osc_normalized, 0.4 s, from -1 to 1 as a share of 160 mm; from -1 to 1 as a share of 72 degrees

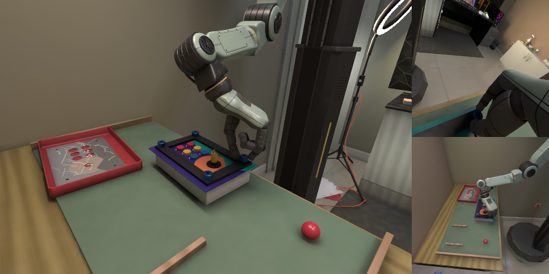R 410 401 896, 0 0 -100, -90 44 0, 7, tips 19 37 149, 21 75 150, 8 52 89, -13 48 80. Base. Camera 647 860 1166, -26 -87 -41, -96 27 3

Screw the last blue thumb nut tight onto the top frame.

[-0.003, 0.002, -0.003, -0.002, 0.001, -0.228, 1.00, 0.007, 0.047, -0.017, 0.004, -0.045, -0.016, 0.000, -0.006, -0.022, 0.000, 0.000, -0.026, 0.000, 0.000, 0.000]
